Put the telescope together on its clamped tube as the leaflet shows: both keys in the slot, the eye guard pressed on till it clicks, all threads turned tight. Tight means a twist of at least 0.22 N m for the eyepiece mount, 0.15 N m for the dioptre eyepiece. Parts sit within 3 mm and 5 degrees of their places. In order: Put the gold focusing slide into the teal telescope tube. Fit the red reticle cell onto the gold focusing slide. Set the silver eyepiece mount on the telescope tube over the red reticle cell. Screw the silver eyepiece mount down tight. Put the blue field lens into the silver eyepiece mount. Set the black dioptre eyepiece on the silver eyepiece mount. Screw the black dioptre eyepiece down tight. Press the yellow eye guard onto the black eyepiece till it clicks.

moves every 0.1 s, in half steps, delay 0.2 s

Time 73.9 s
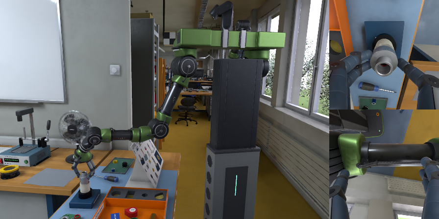C510 R638484620500600500481500598126t500425645i512574647m488574647e632506674 L397643520501600499405501530042t500530645i512472646m488472646e493583545

L504496499503646501500t500483495m500513497
L504496499503648501500t500484496i500512498
L504496499504648501500m500511498
L503496497504646499500t500485497i500511498
L504496499504622499500t500492498i500505499m500506499
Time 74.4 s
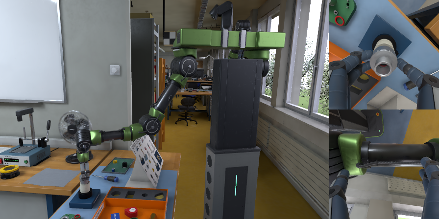C510 R638485620500600500481500598126t500425645i512574647m488574647e632506674 L397643520500600498473502596041t500530645i512472646m488472646e479573537

L504496499504580499500t500499500i500499500m500499500
L504496499502516499500t500501500i500498500m500498500
L502496499499450498500t500502500i500497500m500497500
L501498497499398498500t500502500i500497500m500497500
L504498499500370500500
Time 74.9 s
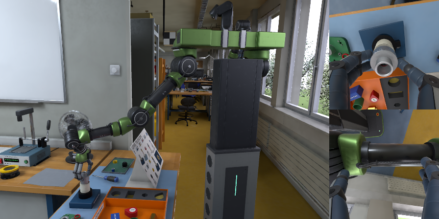C510 R638484620500600500481500598126t500425645i512574647m488574647e632506674 L398643520499600500532500595044t500532645i512471646m488471646e470565535

L504498499503360501500
L504496501503358501500t500500499
L502496499503356501500
L502498499501356502500
L502498499501356502500
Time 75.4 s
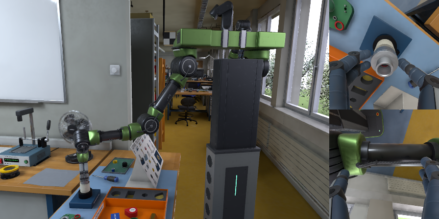C510 R638485620500600500481500598126t500425645i512574647m488574647e632506674 L398643519501600499445501583049t500534645i512468646m488468646e487579540

L503498501499356504500
L500496500499380504500t500496501i500504500m500504500
L500496500499422504500
L500498500499486503500
L502500499500552500500t500496500i500502500m500503500
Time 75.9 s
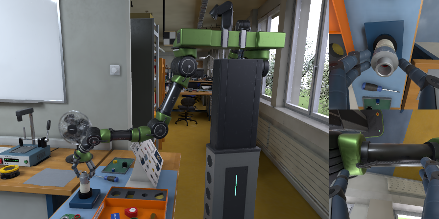C510 R638485620500600500481500598126t500425645i512574647m488574647e632506674 L398643519501600500400501504046t500533645i512469646m488469646e496585548

L502500499500602500500t500486497i500510498m500511498
L502498499500630500500t500477492i500517495m500517495
L502498499501640502500t500480493i500514496m500514496
L502496499503646503500t500481495i500514497m500514497
L504496499503646503500t500484496i500512498m500512498
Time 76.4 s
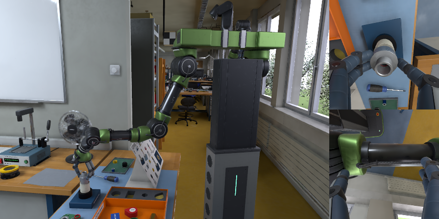C510 R638484620500600500481500598126t500425645i512574647m488574647e632506674 L397643520501600499412502547040t500530645i512473646m488472646e491582543

L504496499504646501500t500485497i500511498m500511498
L504496499504646499500t500486497i500510498m500510498
L504496499504646499500t500487497i500508498m500509498
L504496501504622499500t500488497m500508498
L504496501504580499500t500489498i500507499m500507499
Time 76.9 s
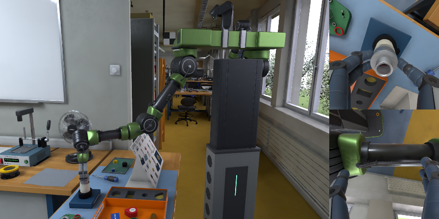C510 R638485620500600500481500598126t500425645i512574647m488574647e632506674 L397643520500600498482502598041t500530645i512473646m488473646e479573537

Li500506499
Lt500490498m500507499
hold
Lt500491498m500507499
Lt500493499i500505499m500505499
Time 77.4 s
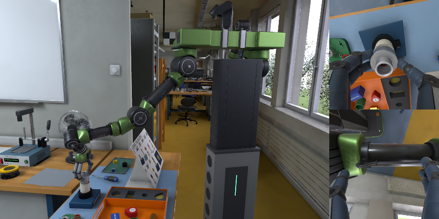C510 R638484620500600500481500598126t500425645i512574647m488574647e632506674 L398643520499600500536500593041t500530645i512472646m488472646e469564535

Lt500498500i500502500m500502500
L504498499500494500500t500501500i500499500m500499500
L503498497500458500500t500502500i500498500m500498500
L503498497500414500500t500503500i500497500m500497500
L501498497500380500500t500503500i500497500m500497500
L502496499503362501500
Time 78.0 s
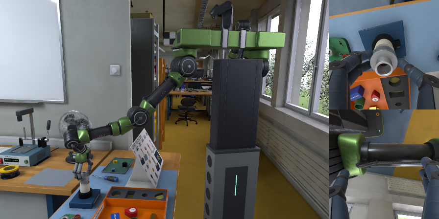C510 R638484620500600500481500598126t500425645i512574647m488574647e632506674 L397643520500600500531500595045t500532646i512471647m488470647e470565535

L503496501503358501500
L503498501503356501500i500498500m500498500
L502498499501356502500
L502498499501354502500
L502498499499354504500
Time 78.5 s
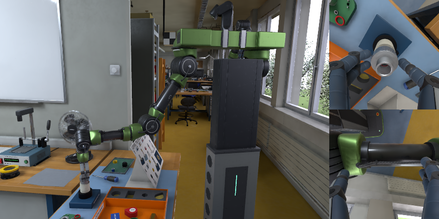C510 R638485620500600500481500598126t500425645i512574647m488574647e632506674 L397643519501600499445501584051t500535645i512468647m488467647e485578540

L500496500499362504500t500496500i500504500m500504500
L500496500499400504500t500495500i500505500m500505500
L497496499499450504500t500495500m500505500
L502498499499522503500t500497499m500502499
L501498497498580501500t500491497i500506498m500506498
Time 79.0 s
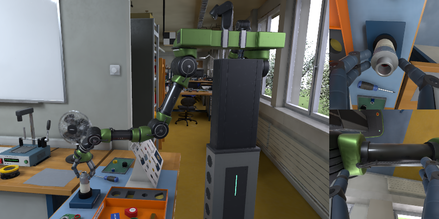C510 R638485620500600500481500598126t500425645i512574647m488574647e632506674 L398643520501600501400501500045t500532646i512470647m488470647e496585548

L501498497500620500500t500485495i500511497m500510497
L502498499501638502500t500485496m500510498
L502496499503644501500t500484496i500511498m500511498
L504496499503646501500
L504496499503646501500
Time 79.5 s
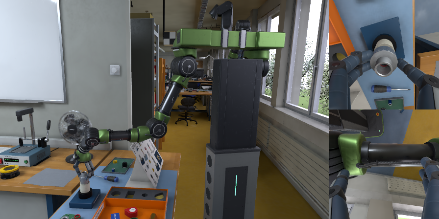C510 R638484620500600500481500598126t500425645i512574647m488574647e632506674 L397643520501600499417501556041t500530644i512472646m488472646e490581543

L504496499503646501500t500485497i500510498m500510498
L504496499504646501500
L504496499504640499500t500490498i500507499m500507499
L504496499504604499500t500496499i500502500m500502500
L504496499503552497500t500501500i500499500m500499500
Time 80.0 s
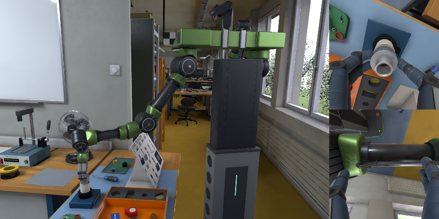C510 R638485620500600500481500598126t500425645i512574647m488574647e632506674 L397643520499600499502501600041t500530645i512473646m488472646e474569536

L504496499501482497500t500502500i500498500m500498500
L504496499499422498500t500503500i500497500m500497500
L504498499500382500500i500497500m500497500
L504496499501364502500
L504496501503358501500
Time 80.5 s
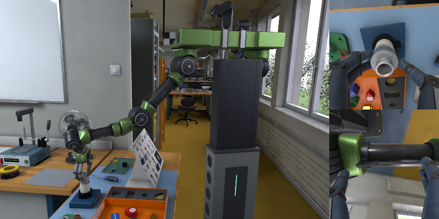C510 R638484620500600500481500598126t500425645i512574647m488574647e632506674 L397643519500600499510501599047t500534645i512470646m488470646e475570536

L503498501503356501500
L502498499503354501500
L500498500501356502500
L500498500499356504500t500499500i500498500m500499500
L500496500499364504500t500496500i500503500m500504500
